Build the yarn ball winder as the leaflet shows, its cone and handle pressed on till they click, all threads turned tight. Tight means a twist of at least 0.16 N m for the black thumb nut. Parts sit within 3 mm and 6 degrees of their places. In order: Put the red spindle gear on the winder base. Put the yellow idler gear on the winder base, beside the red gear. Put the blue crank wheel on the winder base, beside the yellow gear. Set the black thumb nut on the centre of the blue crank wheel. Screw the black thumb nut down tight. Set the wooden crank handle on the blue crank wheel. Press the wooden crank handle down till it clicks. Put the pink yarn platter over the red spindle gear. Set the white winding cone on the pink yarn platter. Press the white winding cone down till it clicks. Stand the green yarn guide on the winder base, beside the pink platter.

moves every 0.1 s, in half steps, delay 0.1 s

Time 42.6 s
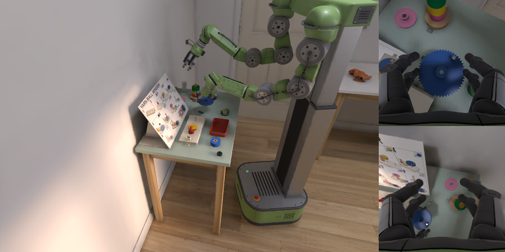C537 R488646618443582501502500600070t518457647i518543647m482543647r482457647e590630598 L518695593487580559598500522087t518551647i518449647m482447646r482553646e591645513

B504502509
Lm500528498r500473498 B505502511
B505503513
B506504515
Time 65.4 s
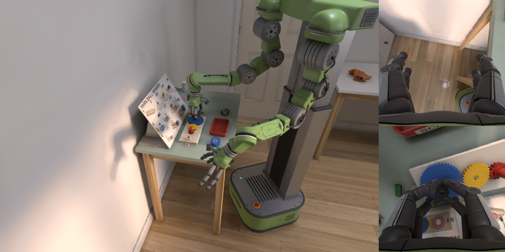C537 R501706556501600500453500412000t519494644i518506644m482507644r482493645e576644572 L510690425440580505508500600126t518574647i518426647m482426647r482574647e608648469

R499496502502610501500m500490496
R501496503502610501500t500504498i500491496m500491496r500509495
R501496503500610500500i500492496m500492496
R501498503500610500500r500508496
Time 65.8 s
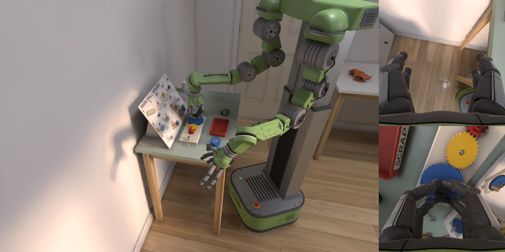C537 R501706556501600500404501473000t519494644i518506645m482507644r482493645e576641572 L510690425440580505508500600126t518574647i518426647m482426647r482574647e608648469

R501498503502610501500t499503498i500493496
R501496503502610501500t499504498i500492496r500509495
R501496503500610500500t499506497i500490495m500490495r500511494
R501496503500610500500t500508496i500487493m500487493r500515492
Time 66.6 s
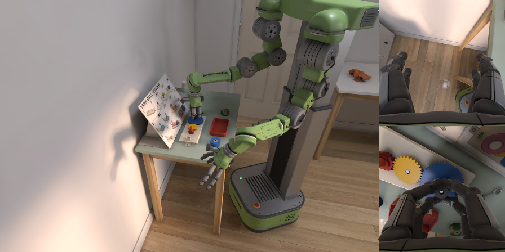C537 R501706556501600500486500599000t519494644i518505644m482506644r482493645e575634572 L510690425440580505508500600126t518574647i518426647m482426647r482574647e608648469

R502496501502602501500t499508496i500487493m500487493r500515492
R502496501502564501500r500514493
R500496500500524500500t500507497i500488494m500488494
Re504538499
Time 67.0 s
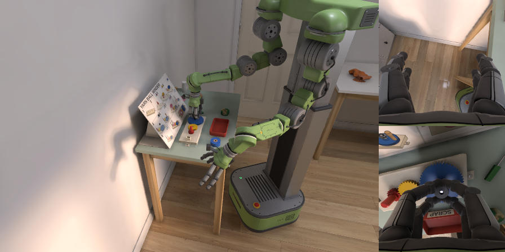C537 R501707556501600500544499590000t519494644i518505644m482506644r482493645e575631572 L510690425441580505508500600126t518574647i518426647m482426647r482574647e608648469

Re506538500
Rm500489494r500513493
hold
Ri500489494r500513494
Rt499502499i500494497m500494497r500508496
R501494503t499494501i500504500m500504500r500497500
R501490503t499489502i500511502m500511502r500490501e502510501 Le498498499
R500488500500494500500t500489502i500513502m500512502r500489501e502516501 Le498496499
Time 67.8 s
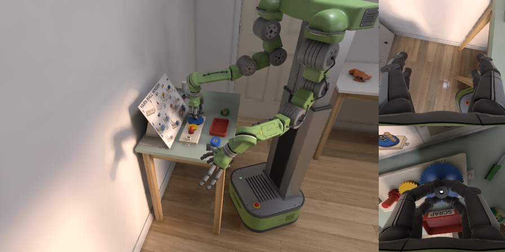C537 R501706556501600500544499590000t519493644i518506644m482507644r482492645e575631572 L510690425441580505508500600126t518574647i518426647m482426647r482574647e608648469

R502488501500456500500t500490502i500511502m500511502r500490501
R501492503500416500500t500497501i500505501r500496501
R504498501498396499500i500501501m500501501r500500501
R502498501498392499500i500499500
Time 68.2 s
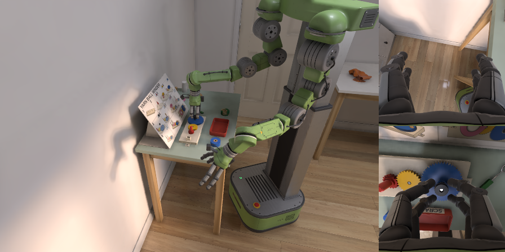C537 R501704556500600500515500599022t518481647i518519646m482519646r482481646e576634572 L510690425440580505508500600126t518574647i518426647m482426647r482574647e608648469

R502500501500392500500t500501500r500501500
R502500501500392500500m500499500
R504500501500392500500
R502498501498392499500
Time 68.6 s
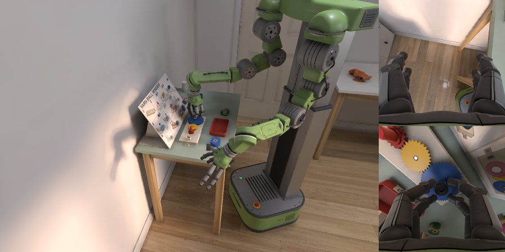C537 R501704556501600500433500574020t518482647i518518647m482519647r482482647e576636572 L510690425441580505508500600126t518574647i518426647m482426647r482574647e608648469

R502500501498392499500
R499498502499392502500
R501498503500392500500
R504500501500392500500
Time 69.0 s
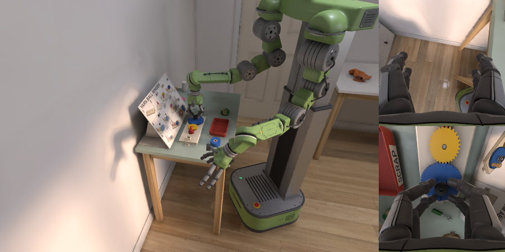C537 R500704556500600500401500514020t518482647i518518647m482519647r482482647e576639572 L510690425441580505508500600126t518574647i518426647m482426647r482574647e608648469

R502500501498392499500
R502500501500392500500
R500498500500394500500
R502498501500394500500
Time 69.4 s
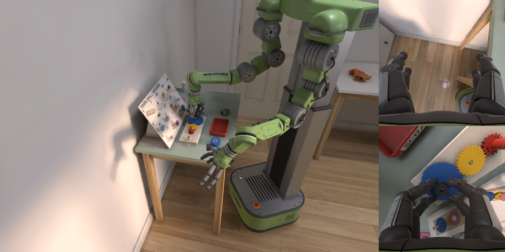C537 R501704556500600500427500432020t518482647i518518647m482519647r482482647e576641572 L510690425440580505508500600126t518574647i518426647m482426647r482574647e608648469

R502498501500392500500
R502498501498392499500
R502498501498392499500
R502500501500392500500
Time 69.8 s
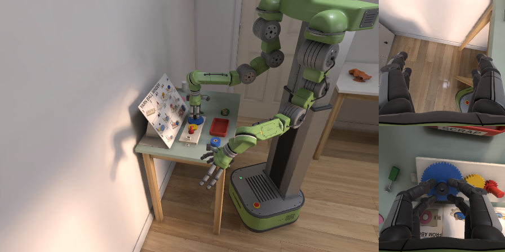C537 R501704556501600500497500400020t518482647i518518647m482519647r482482647e576644572 L510690425440580505508500600126t518574647i518426647m482426647r482574647e608648469

R502500501500392500500
R502498501500392500500
R502498501499392502500
R502500501500392500500
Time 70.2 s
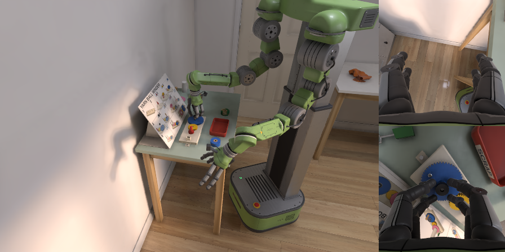C537 R501704556501600500569500428020t518482647i518518647m482519647r482482647e576646572 L510690425441580505508500600126t518574647i518426647m482426647r482574647e608648469

R502500501500392500500
R500498500498400499500
R501498503498438499500
R501498503500476500500
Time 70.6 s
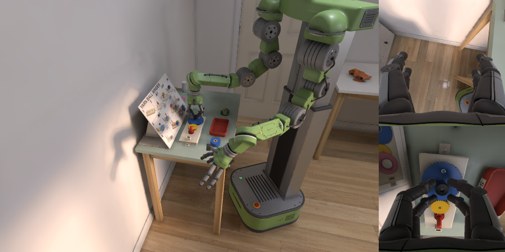C537 R501704556501600500600499492020t518482647i518518647m482519647r482482647e576649572 L510690425440580505508500600126t518574647i518426647m482426647r482574647e608648469

hold
hold
R502508501t500503500i500497500m500496500r500503500
R502514501t500505500i500495500m500494500r500505500
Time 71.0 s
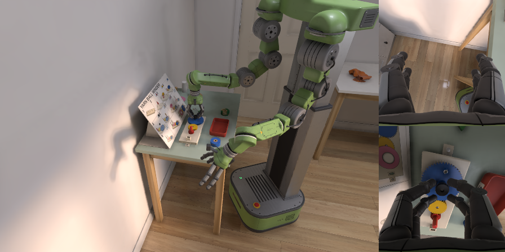C537 R501704556501600500600499497020t518482647i518518647m482518647r482482647e576649572 L510690425440580505508500600126t518574647i518426647m482426647r482574647e608648469

R502510501t500505500i500495500m500494500r500505500
Rt500505500i500495500m500494500r500505500
Rt500504498i500495498m500494497r500505498
R502498501500508500500t500513494i500481492m500481491r500519492
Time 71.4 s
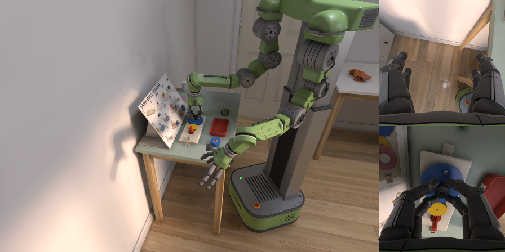C537 R501706556501600500600499497008t518488647i518513647m482512647r482487647e576650572 L510690425441580505508500600126t518574647i518426647m482426647r482574647e608648469

R502498501500544500500t500520489i500471483m500470482r500529483
R502498501499584502500t500512494i500481490m500479489r500521489
R499496502501604503500t500511495i500486493m500482491r500515492
R499496502500608500500i500485493m500481491r500515493
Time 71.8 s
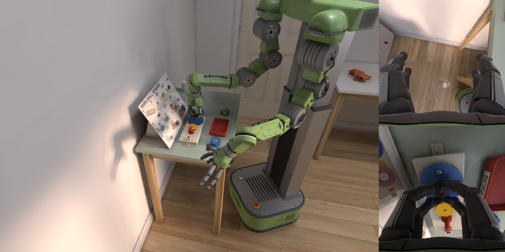C537 R501707556501600500594499466000t519494644i518506644m482506644r482494644e576649572 L510690425441580505508500600126t518574647i518426647m482426647r482574647e608648469

R501496503500608500500t499512494i500483491m500480489r500517491
R501496503500608500500m500480489
R501496503500608500500t499510495i500484492m500483491r500516492
R501496503500608500500t499509497i500487494m500485493r500514494
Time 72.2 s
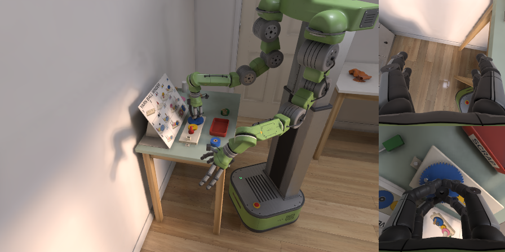C537 R501707556501600500534500406000t519494644i518506644m482506645r482494644e576646572 L510690425441580505508500600126t518574647i518426647m482426647r482574647e608648469

R501496503502608501500t499507497i500488495m500486494r500512495
R501496503502608501500i500489495m500488494r500511495
R501498503500608500500t499504498i500493497m500491496r500507497
R501498503500608500500t499502499i500495498m500494497r500504498
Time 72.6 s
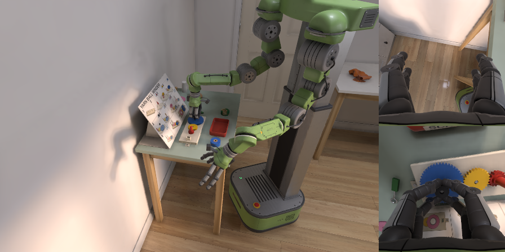C537 R501706556500600500457501410000t519494645i518507645m482507645r482494645e576643572 L510690425440580505508500600126t518574647i518426647m482426647r482574647e608648469

R501498503500610500500t499501499i500498499m500496498r500502499
R501498503500608500500t499500500i500499500m500497499r500501500
R501498503500608500500i500501500m500498499r500501500e498492499
R501498503502608501500i500499500
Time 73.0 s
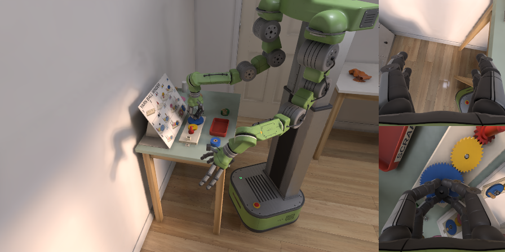C537 R501706556501600500405501468000t519492645i518507645m482508646r482492646e576639572 L510690425440580505508500600126t518574647i518426647m482426647r482574647e608648469

R501498503502608501500i500501500r500501499
R501498503500610500500t499500500m500499499
R501498503500610500500m500499500r500500499
R501498503500608500500
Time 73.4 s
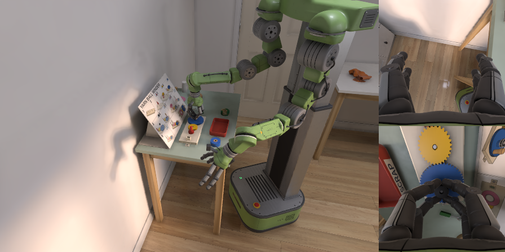C537 R501706556501600500411501545000t519492646i518507645m482508646r482492645e576637572 L510690425440580505508500600126t518574647i518426647m482426647r482574647e608648469

R502498501502608501500t500502499i500499500m500497499r500503499
R502498501502608501500i500498500m500496498r500504499e500494500
R502498501500608500500t500503499e500506500 Le498500499
R502498501500608500500t500502499
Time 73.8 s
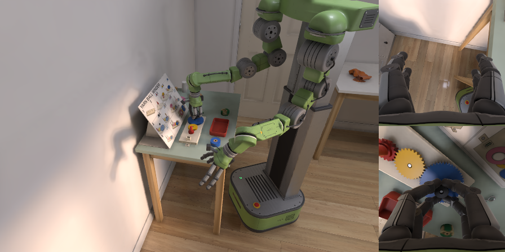C537 R501706556501600500469500595000t519492645i518507645m482507646r482492645e575634572 L510690425440580505508500600126t518574647i518426647m482426647r482574647e608648469

R502498501500608500500i500499500m500497499r500503499
R502498501502602501500t499500500i500501500m500499499r500502499e498496499 Le498498499
R501498503502564501500r500501499
R499498502500524500500i500502501m500499500
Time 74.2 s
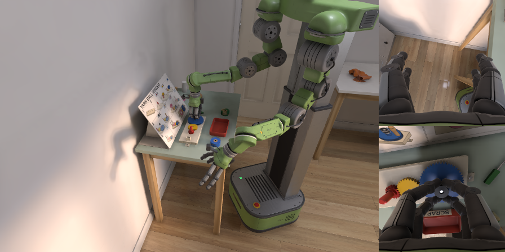C537 R501706556501600500541499591000t519492646i518507645m482508646r482492646e576634572 L510690425440580505508500600126t518574647i518426647m482426647r482574647e608648469

Ri500501500
Rt500501500i500499500m500497499r500503499
Rm500498499r500502500
Ri500499500m500499500r500501500
R502496501t500499500i500501500m500501500r500499500
R502492501t500498500i500502500m500502500r500498500
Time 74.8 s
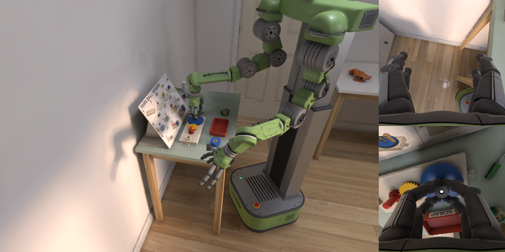C537 R501706556501600500545500589000t519492646i518507645m482508646r482492646e575634572 L510690425440580505508500600126t518574647i518426647m482426647r482574647e608648469

R499490502500492500500t500497500i500503500m500503500r500497500
R500488500499456502500t499497500i500504500m500503500r500497499
R500488500499414502500t499494500i500507500m500507500r500494499
R502492501500392500500t500494501i500507501m500508500r500493500
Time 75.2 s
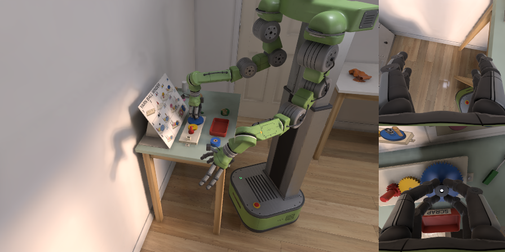C537 R501705556500600500525500597006t519489646i518511646m482511646r482488646e576634572 L510690425441580505508500600126t518574647i518426647m482426647r482574647e608648469

R501496503500390500500t500495501m500509500r500494501
R501500503498390499500i500503501m500504500r500497501
R502500501498390499500m500501500
R502500501500390500500t500499500i500501500m500499500
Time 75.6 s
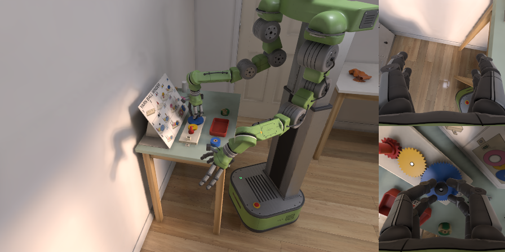C537 R501704557500600500457500590018t519483647i518517646m482519646r482482646e576636572 L510690425441580505508500600126t518574647i518426647m482426647r482574647e608648469

R504498501500388500500i500501500
R502498501500388500500m500499500
R502500501500390500500
R502500501500390500500
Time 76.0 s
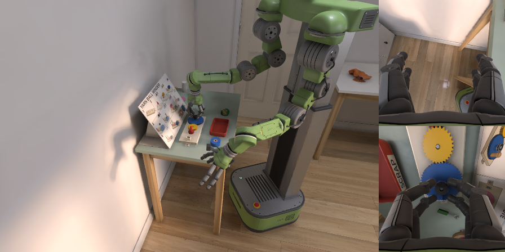C537 R501704556500600500402500520020t519482647i518518647m482518646r482482646e576639572 L510690425440580505508500600126t518574647i518426647m482426647r482574647e608648469

R502500501498390499500
R502498501498390499500
R501498503500390500500
R502498501500390500500
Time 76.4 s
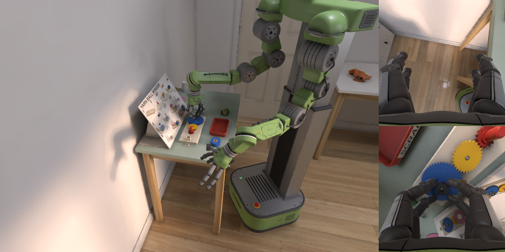C537 R501704556501600500417500444020t519482647i518518647m482518646r482482646e576642572 L510690425441580505508500600126t518574647i518426647m482426647r482574647e608648469

R500498500500390500500
R502500501500390500500
R502500501500388500500
R502498501498390499500
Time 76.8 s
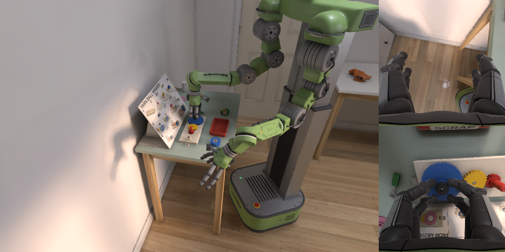C537 R501704556501600500474500403020t519482647i518518647m482518646r482482646e576644572 L510690425440580505508500600126t518574647i518426647m482426647r482574647e608648469

R502498501498390499500
R502500501500390500500
R501500503500390500500
R502498501499388502500
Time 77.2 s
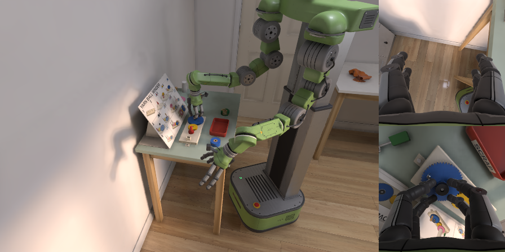C537 R501704556501600500560500420020t519482647i518518647m482518646r482482646e576647572 L510690425440580505508500600126t518574647i518426647m482426647r482574647e608648469

R502498501499388502500
R502500501500390500500
R502500501500398500500
R502500501500434500500
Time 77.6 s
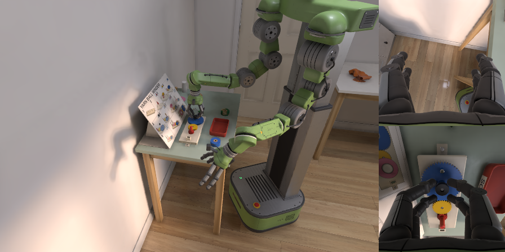C537 R501704556500600500599500488020t519482647i518518647m482518646r482482646e576650572 L510690425440580505508500600126t518574647i518426647m482426647r482574647e608648469

hold
R502498501500496500500
hold
R502500501t500503500i500497500m500498500r500502500
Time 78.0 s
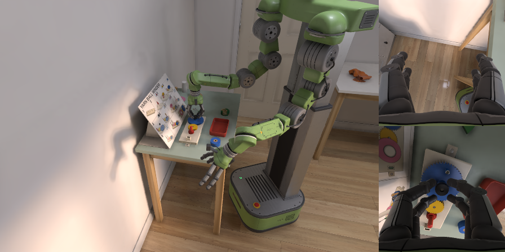C537 R501704556500600500600500508020t519482647i518518647m482518646r482482646e576650572 L510690425440580505508500600126t518574647i518426647m482426647r482574647e608648469

R499508502t500505500i500495500m500496500r500504500
R499514502t500505500i500495500m500496500r500504500
R502510501t500505500i500495500m500496500r500504500
Ri500496500m500496500r500504500
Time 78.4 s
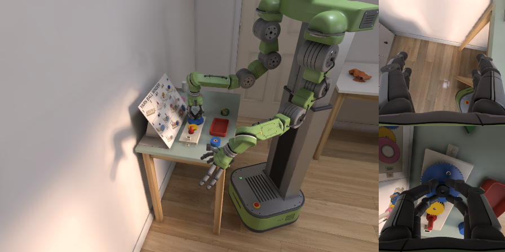C537 R501706556500600500600500508010t519487647i518513647m482515646r482485646e576651572 L510690425440580505508500600126t518574647i518426647m482426647r482574647e608648469

Rt500501500i500499500m500498500r500502500
R502498501500508500500t500506497i500491496m500492497r500508497
R502500501500546500500t500511495i500484492m500485493r500515493
R502500501500586500500t500512494i500483491m500483492r500517492
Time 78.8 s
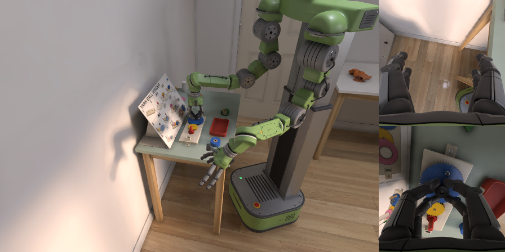C537 R501707556501600500600499502003t519491646i518509646m482511646r482489646e576651572 L510690425440580505508500600126t518574647i518426647m482426647r482574647e608648469

R500498500500606500500t500511495i500484492m500483492r500516492
R499496502500610500500t500510495i500484492m500484492r500515492
R501496503500610500500i500485492m500486493r500513493
R501496503502610501500i500485493r500513494
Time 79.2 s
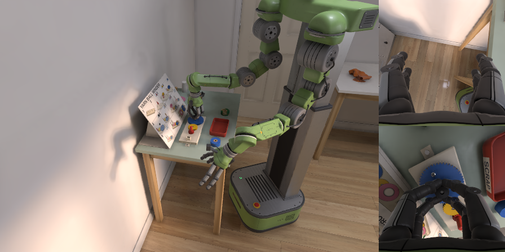C537 R501707556501600500574499432000t519495644i518506644m482507644r482494644e576649572 L510690425441580505508500600126t518574647i518426647m482426647r482574647e608648469

R501496503502610501500t499508496m500487494r500512494
R502496501500610500500t499508497i500487494m500488495r500511495
R499496502499612502500t499507497m500489495
R501496503500612500500i500488495m500490496r500510496
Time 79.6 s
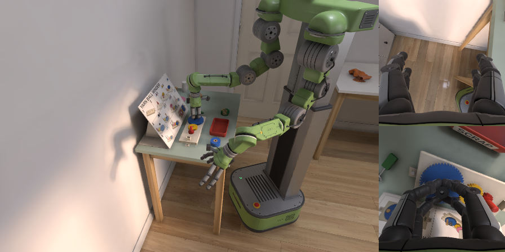C537 R501707556501600500502500400000t519494645i518506644m482507644r482493644e576645572 L510690425441580505508500600126t518574647i518426647m482426647r482574647e608648469

R499496502500610500500t500505498i500490496m500491497r500508497
R499498502502610501500t500504498i500492497m500493497r500506497
R501498503502610501500t500503499i500494498m500495498r500504498
R501498503500612500500t499501500i500496499m500497499r500503499e498492499
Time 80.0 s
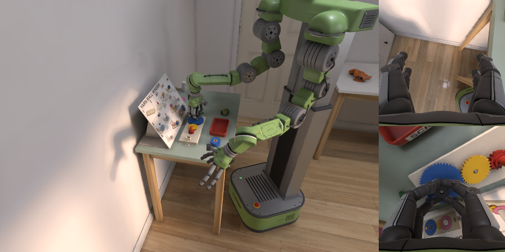C537 R501707556501600500429501429000t519494645i518506645m482507645r482493645e576642572 L510690425440580505508500600126t518574647i518426647m482426647r482574647e608648469

R501498503500612500500t499500500i500498499m500499500r500501500
R501498503500610500500t499500500i500499500
R501498503502610501500i500501500m500500501r500501500
R501498503502612501500t500499500m500501500r500499500
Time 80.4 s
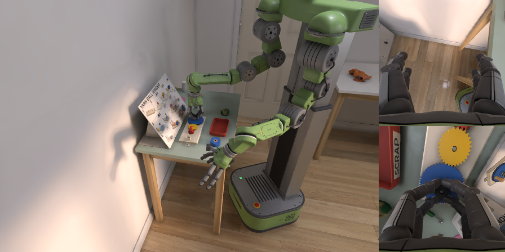C537 R501707556501600500400501502000t519492646i518506645m482508645r482492646e576640572 L510690425441580505508500600126t518574647i518426647m482426647r482574647e608648469

R501498503500610500500
R501500503500610500500i500501500m500501500
R502498501500610500500
R502498501502612501500t499501500m500500501r500501500e500494500
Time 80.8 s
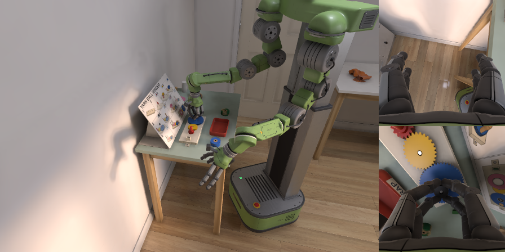C537 R501707557501600500433501574000t519491646i518507645m482508645r482491646e575636572 L510690425440580505508500600126t518574647i518426647m482426647r482574647e608648469

R502498501502610501500t499502499i500498499m500498499r500503499e500506500 Le498500499
R502498501500610500500
R502500501500610500500r500502499
R502498501500604500500t500501500i500499500m500499500r500501500
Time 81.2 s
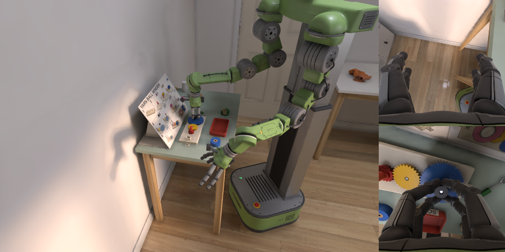C537 R501707556501600500497500600000t519492646i518507645m482508645r482492646e576636572 L510690425441580505508500600126t518574647i518426647m482426647r482574647e608648469

R500498500500566500500t500502500i500498500m500498500
R500498500500526500500t500503499i500497499m500497499r500503499
Rt500502499i500498499m500498499r500502499
Rt500501499i500499499m500499499r500500499
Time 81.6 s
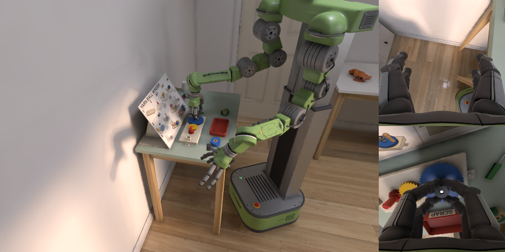C537 R501707556501600500546500589000t519492646i518507646m482508646r482492646e575634572 L510690425440580505508500600126t518574647i518426647m482426647r482574647e608648469

Rt499500500
Rt499498500i500502500m500502500r500497500
R501496503t500493501i500507501m500506501r500493501
R501492503t500491501i500510501m500509501r500490501
R502488501500492500500t500491501i500510501m500508501r500491501
R502488501500456500500t500496500i500506501m500506500
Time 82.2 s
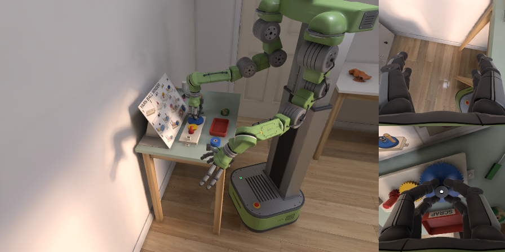C537 R501706556501600500545500589011t519486646i518513646m482513646r482487646e575633572 L510690425440580505508500600126t518574647i518426647m482426647r482574647e608648469

R502492501500416500500i500502500m500502500r500498500
R502496501500394500500
R502496501500390500500
R502498501500390500500
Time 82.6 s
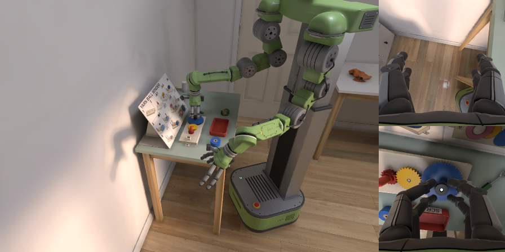C537 R501704556501600500496500600020t519482646i518518646m482518646r482482646e576634572 L510690425440580505508500600126t518574647i518426647m482426647r482574647e608648469

R502500501498390499500
R502500501498390499500
R501498503497390501500
R502500501500390500500
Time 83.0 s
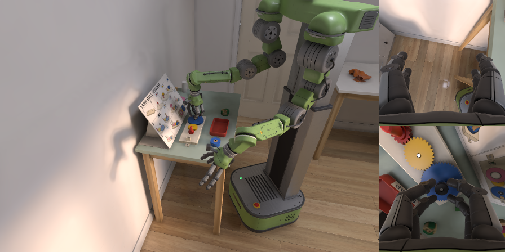C537 R501704556501600500425500566020t519482646i518518646m482518646r482482646e576637572 L510690425440580505508500600126t518574647i518426647m482426647r482574647e608648469

R502500501500392500500
R502498501500392500500
R501498503498392499500
R502498501498390499500
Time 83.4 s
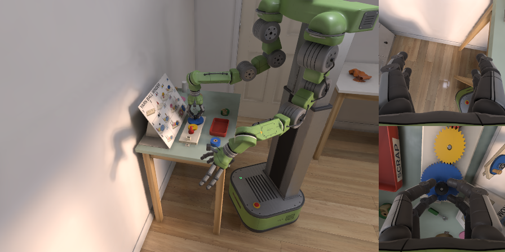C537 R501704556501600500400501493020t519482646i518518646m482518646r482482646e576640572 L510690425440580505508500600126t518574647i518426647m482426647r482574647e608648469

R502500501500390500500
R502500501499390502500
R502498501500390500500
R502498501500392500500
